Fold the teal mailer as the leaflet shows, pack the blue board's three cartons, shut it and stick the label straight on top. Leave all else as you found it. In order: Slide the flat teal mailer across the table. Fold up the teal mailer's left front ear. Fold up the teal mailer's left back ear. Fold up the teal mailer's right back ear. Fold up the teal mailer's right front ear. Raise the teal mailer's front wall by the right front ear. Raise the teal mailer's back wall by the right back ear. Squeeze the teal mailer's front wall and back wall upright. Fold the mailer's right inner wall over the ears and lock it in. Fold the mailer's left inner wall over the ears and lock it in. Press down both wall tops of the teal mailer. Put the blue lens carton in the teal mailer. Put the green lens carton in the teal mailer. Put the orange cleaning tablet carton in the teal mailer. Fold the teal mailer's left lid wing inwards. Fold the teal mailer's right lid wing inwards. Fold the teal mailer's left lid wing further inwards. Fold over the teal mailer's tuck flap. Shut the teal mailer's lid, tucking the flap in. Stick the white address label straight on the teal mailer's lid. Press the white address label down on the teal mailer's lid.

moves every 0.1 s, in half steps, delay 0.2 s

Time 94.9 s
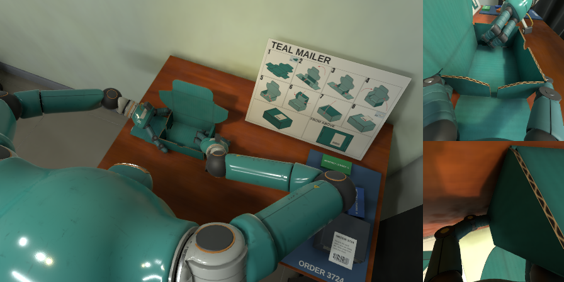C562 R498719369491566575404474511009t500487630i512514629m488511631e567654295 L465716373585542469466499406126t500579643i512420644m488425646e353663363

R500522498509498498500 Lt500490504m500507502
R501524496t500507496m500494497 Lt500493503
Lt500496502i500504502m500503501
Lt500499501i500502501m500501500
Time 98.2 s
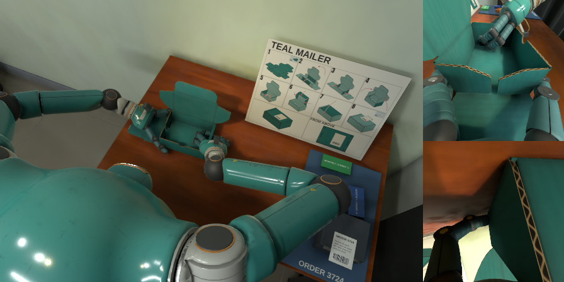C562 R498720370493561579404476511008t500486629i512513627m488509630e565658294 L464717372585542469466499406126t500577645i512423646m488424646e352663363

R504534491508494500500 Lt500496501i500504501m500497498
R504532493502494499500 Lt500502498i500499498m500493495
R501530494494496499500 L503500503t500503497i500497497
R501526496488498499500 L501500504t500504497i500495497
R500520498484498498500 L499500504t500504497i500496497
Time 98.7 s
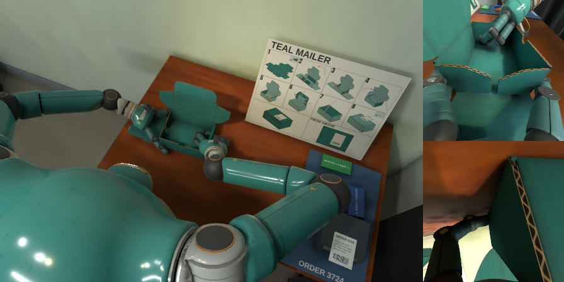C562 R498720370494563577403477511008t500486629i512513627m488509630e565656296 L465717372585542469466499406126t500579643i512423645m488421644e353663363

R500516500482500498500 L497500503i500496498
R500512502482500498500 L495500503t500503499
hold
hold
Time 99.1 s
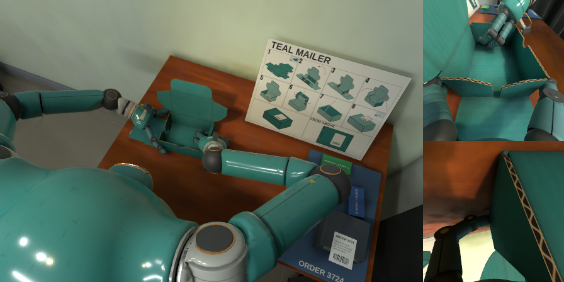C562 R497721369495572569403480514007t500487628i512513627m488511630e564652300 L464717373585542469466499406126t500583640i512418642m488418641e352663363

hold
hold
L500502500
hold
L500504500
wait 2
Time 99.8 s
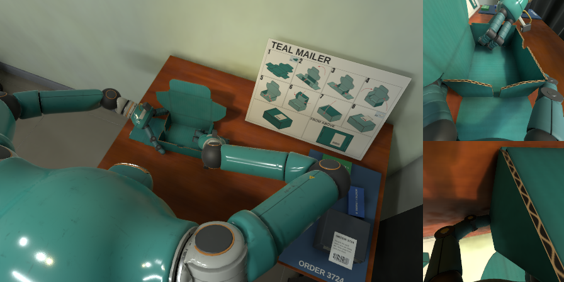C562 R497721370495574567403481514007t500488628i512513627m488511630e564651301 L464717373585542469466499406126t500584640i512417641m488417641e352663363

hold
R502506500500510492500t500503499i500500501m500497499e486504517
R501502504499518485500t500499500i500499500m500499500 Lt500499501
R502498509500522482500t500498500i500501500m500501500
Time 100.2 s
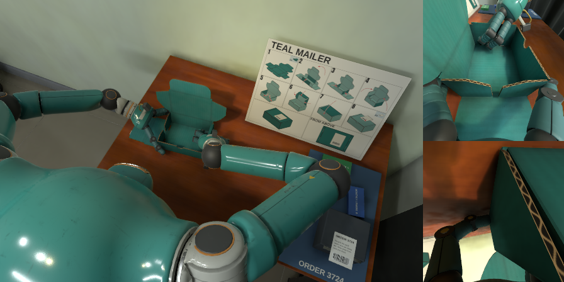C562 R497721370496574567403481515007t500488629i512513627m488511630e563652302 L464717373585542469466499406126t500585640i512417641m488417641e352663363

R502492509501524480500i500502500 Lt500498501
R503488507503522480500
R501490504502520484500t500501499 Li500501501
R501496502500512490500i500499500
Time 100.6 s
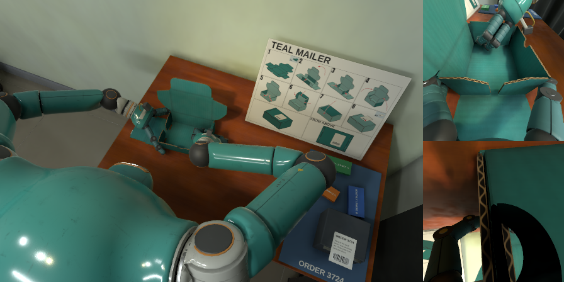C562 R498720371517573567405494530011t500485629i512514627m488512631e555655310 L464717373585542469466499406126t500584640i512417641m488417641e352663363

Ri500497500 Lt500501500
R500500500
Rt500502498m500499499
Rt500503498i500498500
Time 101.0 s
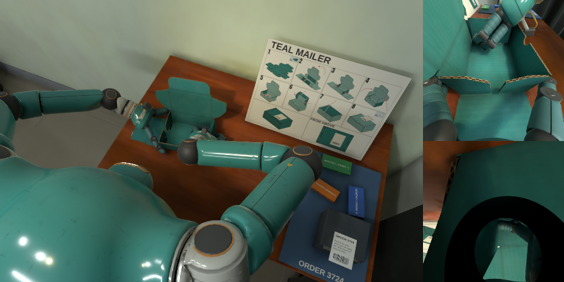C562 R499719372526571566407500537011t500485629i512513627m488513631e552656312 L464717373585542469466499406126t500584641i512417641m488417641e352663363

Rt500502499i500503503
R500506500502496500500t500504499i500502503m500497499
R500508500502492500500t500506497i500500501m500495498 Lt500499500
R500508500502490499500t500506497i500497499m500494497
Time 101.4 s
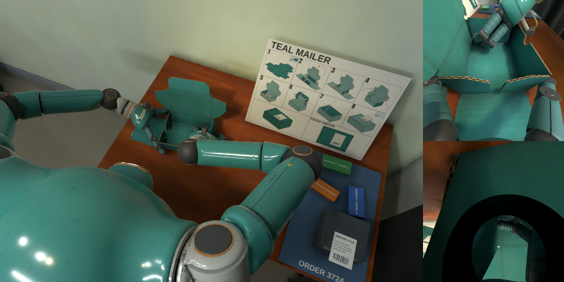C562 R498718372525571566407500536011t500485629i512512628m488513631e553656312 L464717373585542469466499406126t500585640i512417642m488417641e352663363

R500508500502490499500t500505498m500495498
R500508498504494499500t500503499m500497499
R500506498507498497500t500503499m500497499
R500508500509500496500t500504498
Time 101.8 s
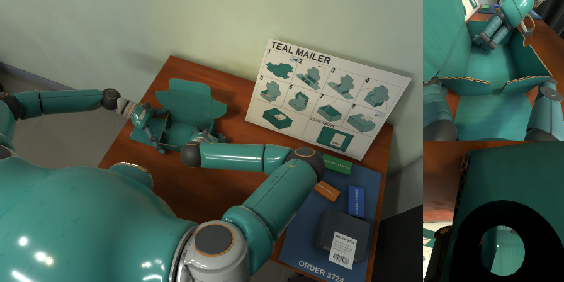C562 R498720372521569569405499530007t500487629i512511628m488511630e554656310 L464717373585542469466499406126t500584640i512417642m488417641e352663363

R500512500511500496500t500505498i500498500m500496499
R502514499511500496500t500505497m500496498 Lt500499500
R502514500511500496500
R502512499509498496500t500507497i500498500m500495498
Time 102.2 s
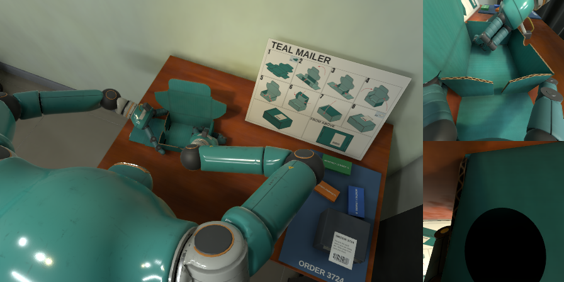C562 R498720372522566572405499530006t500487629i512510627m488510631e553658310 L464717373585542469466499406126t500584640i512417642m488417641e352663362

hold
Ri500499501
hold
hold
